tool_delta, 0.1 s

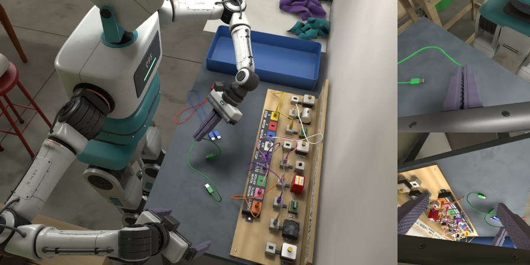R -27 913 365, 37 82 44, -77 0 64, 128. L 4 1005 736, -61 70 -37, -52 0 85, 2. Base. Camera 1124, 0 80 60, 100 -1 0

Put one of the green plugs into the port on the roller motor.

R500500500500500500501 L457541525492499508498 B500500500
